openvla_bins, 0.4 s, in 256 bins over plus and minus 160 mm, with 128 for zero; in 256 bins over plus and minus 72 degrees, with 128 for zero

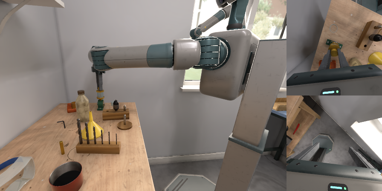R 392 -232 1052, -4 95 30, 74 -18 65, 128. L -324 -55 956, -4 95 31, 61 26 -75, 28. Base. Camera 407, 4 -95 -30

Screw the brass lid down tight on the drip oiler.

128 128 128 128 128 128 255 128 128 127 124 209 153 0 128 128 128
